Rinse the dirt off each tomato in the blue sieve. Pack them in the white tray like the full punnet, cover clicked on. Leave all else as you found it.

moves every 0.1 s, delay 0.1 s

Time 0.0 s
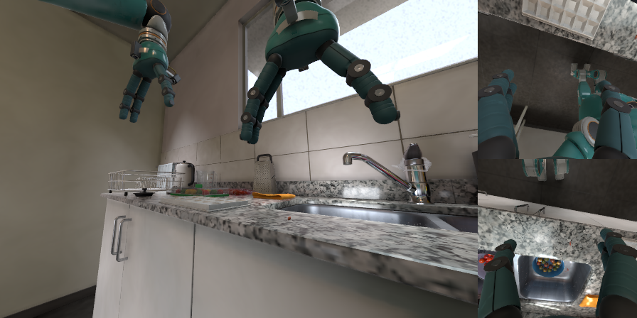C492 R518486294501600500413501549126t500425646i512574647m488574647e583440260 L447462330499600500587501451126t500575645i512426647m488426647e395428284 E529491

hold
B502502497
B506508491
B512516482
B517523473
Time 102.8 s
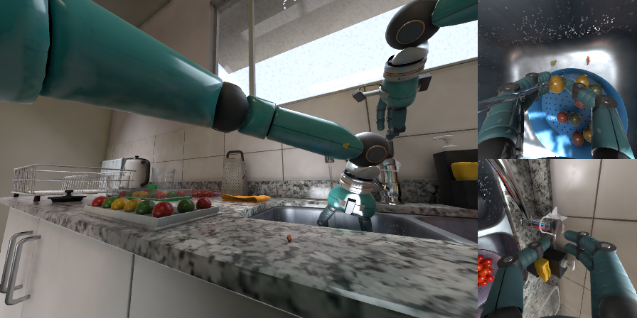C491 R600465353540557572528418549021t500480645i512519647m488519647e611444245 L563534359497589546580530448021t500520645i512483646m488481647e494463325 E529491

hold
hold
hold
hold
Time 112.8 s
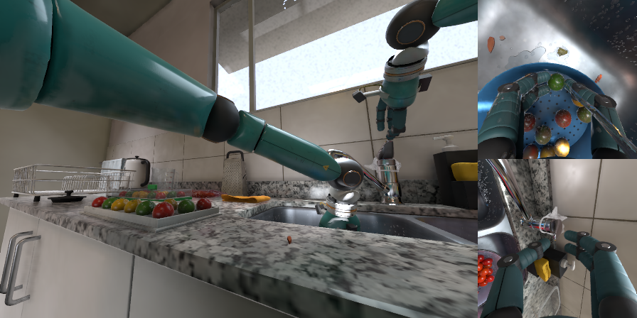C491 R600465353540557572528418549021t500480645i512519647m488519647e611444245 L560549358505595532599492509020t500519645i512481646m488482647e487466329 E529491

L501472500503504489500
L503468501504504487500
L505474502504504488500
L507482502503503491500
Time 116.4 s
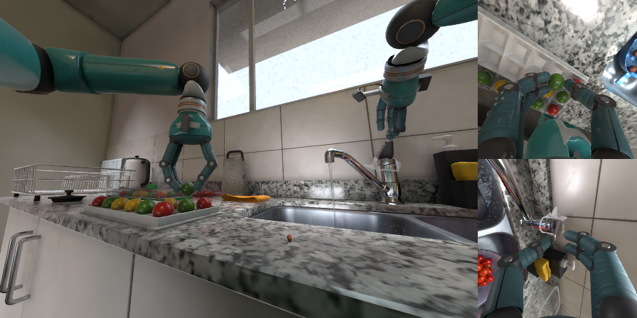C491 R600465353540557572528418549021t500480645i512519647m488519647e611444245 L474500333501600500600499500020t500519645i512481646m488482647e402447317 E529491

L499513500
L499512500t500495498i500504499m500503499
L499509500t500498500i500501500m500501500
L500504500t500501500i500499500m500499500
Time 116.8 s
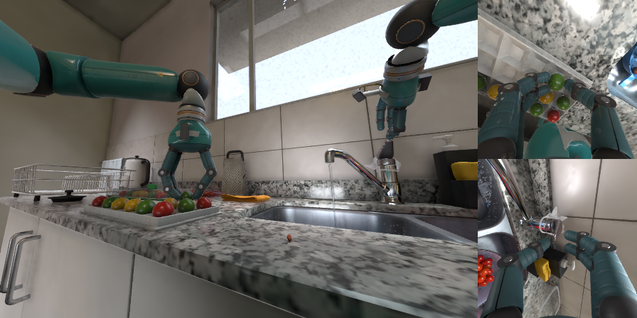C491 R600465353540557572528418549021t500480645i512519647m488519647e611444245 L474505334500600500600500500020t500519645i512481646m488482647e401448317 E529491

L500501500t500502500i500498500m500498500
Lt500503500i500497500m500496500
Lt500504500i500496500m500496500
Li500498500
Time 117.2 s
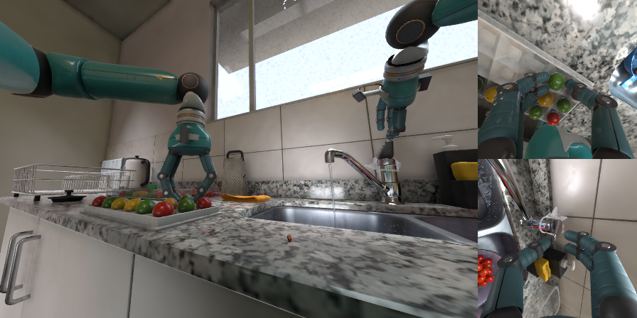C491 R600465353540557572528418549021t500480645i512519647m488519647e611444245 L474506334501600500600499500025t500521646i512479647m488479647e401449317 E529491

Li500498500
hold
L500494500
L500484500
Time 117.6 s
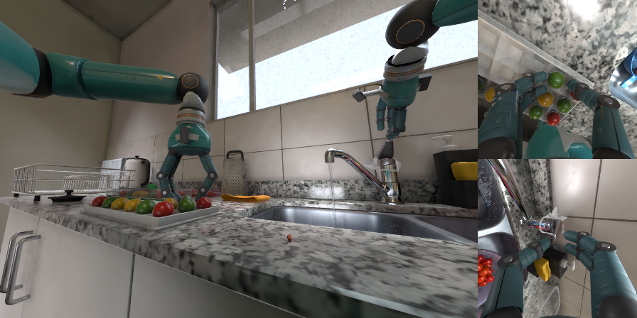C491 R600465353540557572528418549021t500480645i512519647m488519647e611444245 L474506334501600500600499500030t500524646i512477647m488477647e401449317 E529491

L510478499500502500500
L526480496499505500500e524483510
L540487494498507500500
L548494493498508500500
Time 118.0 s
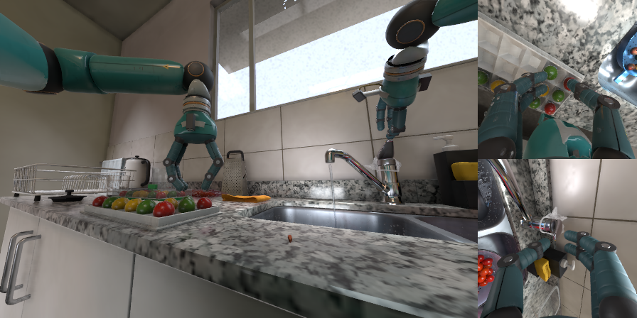C491 R600465353540557572528418549021t500480645i512519647m488519647e612444246 L479498333501600499600499496031t500524646i512476647m488477647e406445319 E529491

L550501492497508500500
L550503492497509500500
L550508493497509499500e548492512
L549513493497509499500
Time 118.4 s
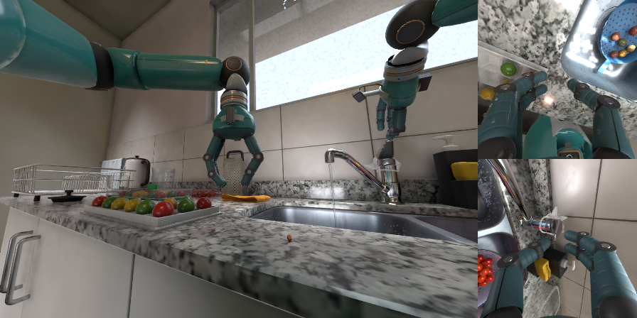C491 R600465353540557572528418549021t500480645i512519647m488519647e611444246 L502498329500600495598499482031t500524646i512476647m488477647e431438328 E529491

L545520493497509499500
L543527493497509499500
L540531494497509499500
L537534494497509499500
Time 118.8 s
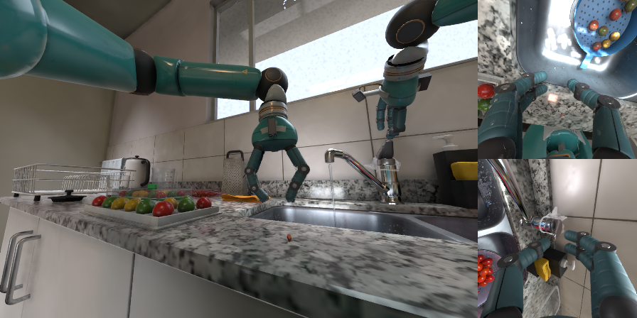C491 R600465353540557572528418549021t500480645i512519647m488519647e611444246 L522507326499599490595498469031t500524646i512476647m488477647e451442332 E529491

L536536495498509499500e538517504
L535537495498509499500e538519502
L535536494498509499500e537523501
L533535495497508499500e537524499
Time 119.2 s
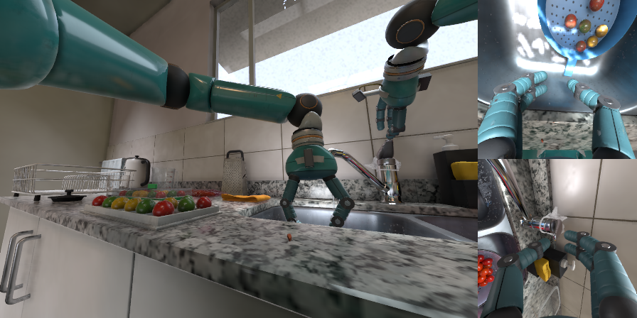C491 R600465353540557572528418549021t500480645i512519647m488519647e611444246 L536520324498599486591496458031t500524646i512476647m488477647e464448333 E529491

L529530496498507499500
L522523497499505499500
L513514498499503499500
L505505499
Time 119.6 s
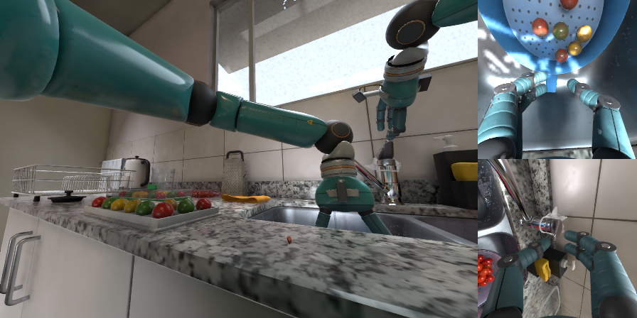C491 R600465353540557572528418549021t500480645i512519647m488519647e611444245 L549535322497599483586494449031t500524646i512476647m488477647e479459332 E529491

hold
hold
hold
L504506506
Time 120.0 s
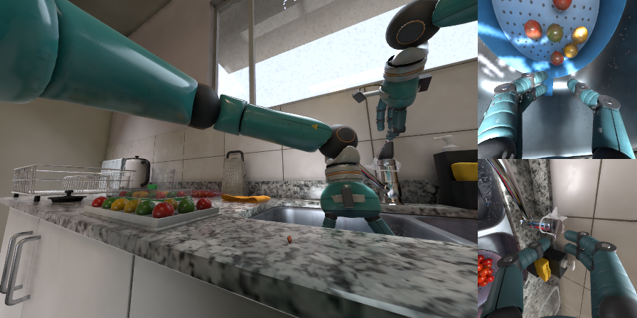C491 R600465353540557572528418549021t500480645i512519647m488519647e611444245 L549535322497598483585493448031t500524646i512476647m488477647e479459332 E529491

L508513511
L507520511
L505523508
L502520504
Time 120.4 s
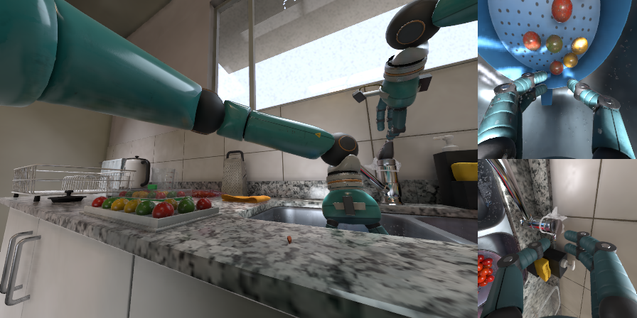C491 R600465353540557572528418549021t500480645i512519647m488519647e611444245 L552540325497598483585493448031t500524646i512476647m488477647e482463332 E529491

L501516501
L500513500
L500512500t500495500i500504500m500505500
L500508500t500494500i500505500m500506500
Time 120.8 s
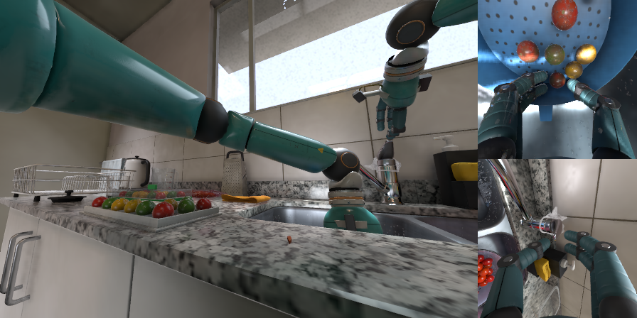C491 R600465353540557572528418549021t500480645i512519647m488519647e611444245 L552548326497598483585493448031t500524646i512476647m488477647e483468332 E529491

L500504500i500505500
L500502500t500499499i500501499m500501499
Lt500496498i500502499m500503498
Lt500494498i500503499m500505498
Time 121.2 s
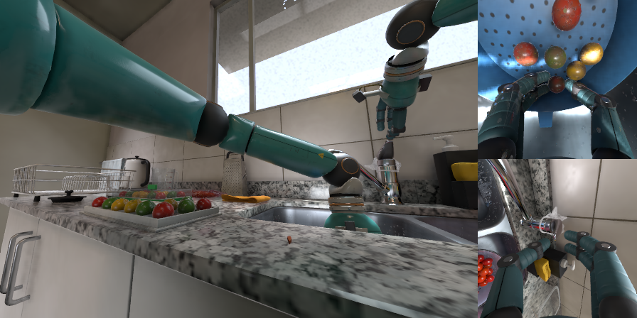C491 R600465353540557572528418549021t500480645i512519647m488519647e611444245 L552550326498598483585493448023t500520646i512481647m488480647e483469332 E529491

Lt500494498
hold
Lm500506499
Lt500495499
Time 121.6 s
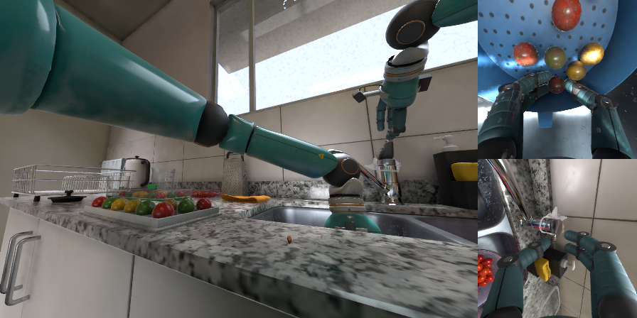C491 R600465353540557572528418549021t500480645i512519647m488519647e611444245 L552550326498598483585493448020t500519645i512483646m488480646e483469332 E529491

L500499500500501499500i500502500
L499491500501502496500i500502499
L500481500502502493500
L501473505504504490500t500494498i500503499m500507498
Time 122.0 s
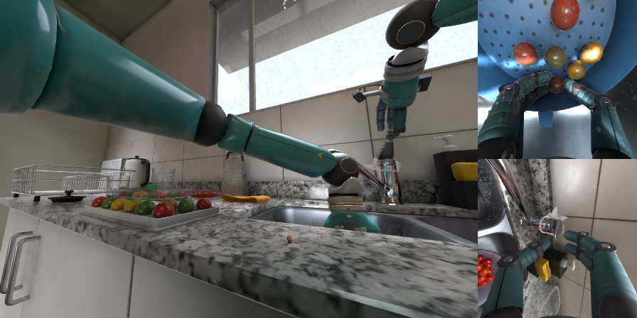C491 R600465353540557572528418549021t500480645i512519647m488519647e611444245 L552549326500599483584491447020t500518645i512483646m488480647e482468332 E529491

L503471513504505487500
L506479525504506486500e478491506
L510488536504506485500t500495499i500501500
L512494542505506485500t500496499m500506499
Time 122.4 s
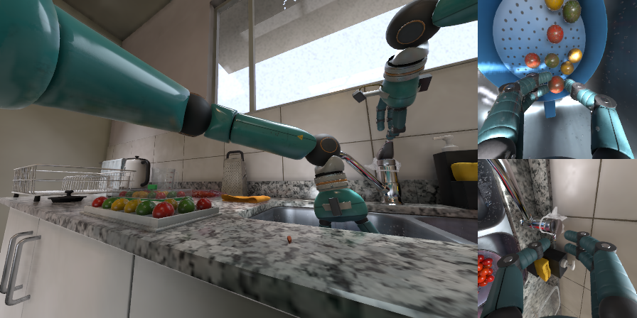C491 R600465353540557572528418549021t500480645i512519647m488519647e611444245 L554538332516598489578480440019t500518645i512484646m488480647e473462335 E529491

L512494544505506485500
L511495542505506486500
L511496539504505487500m500506498
L509497531503504489500
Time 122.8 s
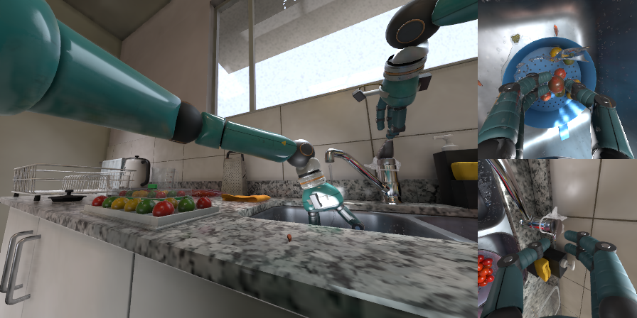C491 R600465353540557572528418549021t500480645i512519647m488519647e611444245 L560535350536593493566469432020t500518645i512483646m488480647e467467337 E529491

L507498521503503492500
L503499511502501496500
hold
hold
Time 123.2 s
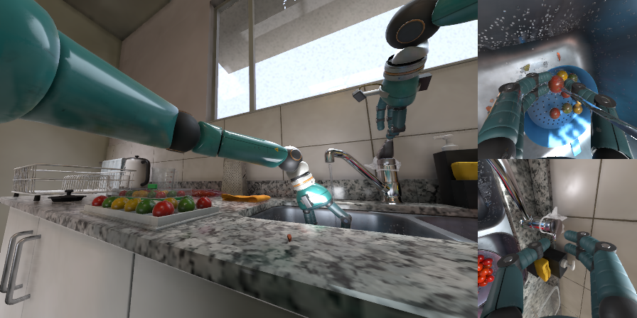C491 R600465353540557572528418549021t500480645i512519647m488519647e611444245 L563534360547588494559464428020t500518645i512483646m488480647e466471338 E529491

L500500500
hold
hold
hold
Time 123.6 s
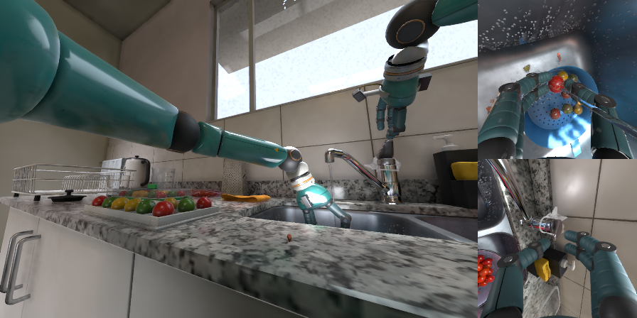C491 R600465353540557572528418549021t500480645i512519647m488519647e611444246 L563534360547588495560464428020t500518645i512483646m488480647e466471338 E529491

hold
hold
L501500499
hold
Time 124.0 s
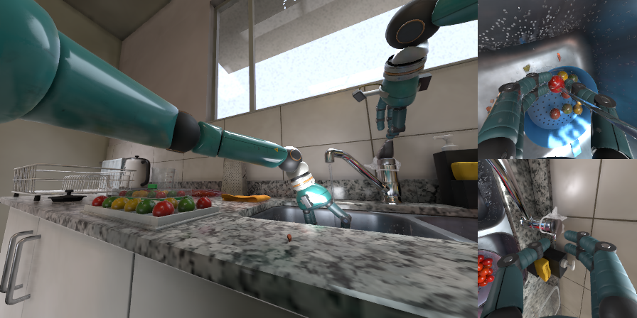C491 R600465353540557572528418549021t500480645i512519647m488519647e611444246 L563534360547588495560464428020t500518645i512483646m488480647e466471338 E529491

hold
hold
hold
L490492497501501501500
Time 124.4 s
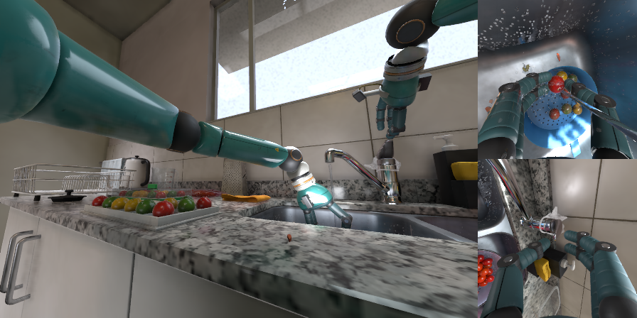C491 R600465353540557572528418549021t500480645i512519647m488519647e611444246 L563534360547588495560464428020t500518645i512483646m488480647e467471338 E529491

L480483494501502503500
L470474492501503504500
Re500500500 L463470489501505506500e470473499
L459466488502505507500
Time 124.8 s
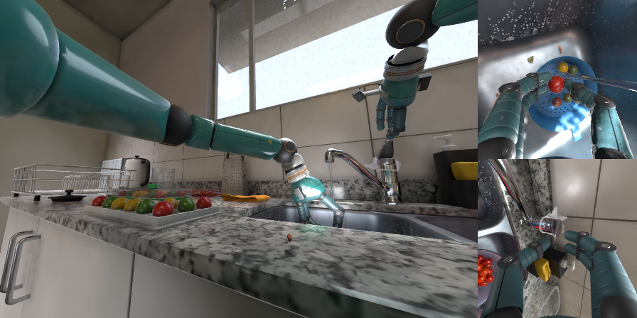C491 R600465353540557572528418549021t500480645i512519647m488519647e611444245 L553526357542590495559468426020t500518645i512483646m488480647e456463338 E529491

L459466488502505507500t500494498
L458466488501505506500i500502499m500507498
L458466488501505506500i500503499
L458467487501505507500t500494498
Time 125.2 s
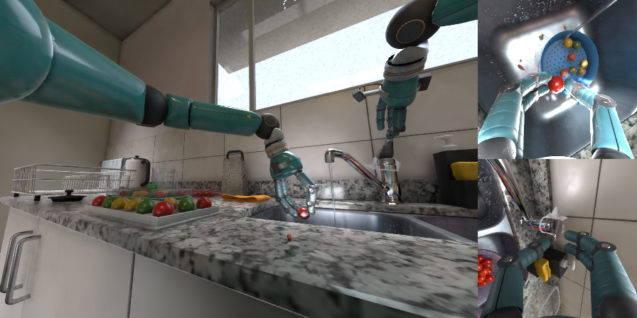C491 R600465353540557572528418549021t500480645i512519647m488519647e611444246 L537513353535594495556475421019t500518645i512483646m488480647e445455337 E529491

L457469487501505507500
L454474486502505507500
L451480486502505507500e466488487
L449487486501505507500e466492486
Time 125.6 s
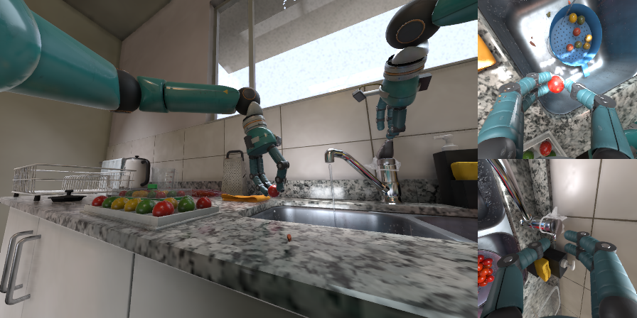C491 R600465353540557572528418549021t500480645i512519647m488519647e611444245 L515499346524597496552484416019t500518645i512484646m488480647e427447331 E529491

L448492485501505507500e463496484
L448496484501505507500
L448497484502505507500
L447499484502505507500
